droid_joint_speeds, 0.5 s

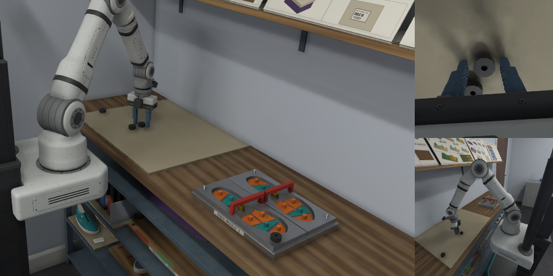R joints -28 31 116 0 33 -5, 477 221 27, 0 0 -100, 54 -84 0, 43. Torso joints 508. Base. Camera -442 -1271 763, 59 69 -41, 78 -62 9

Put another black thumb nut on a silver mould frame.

[0.00, 0.00, 0.00, 0.00, 0.00, 0.00, 1.00, 0.000, 0.000, 0.000, 0.000]
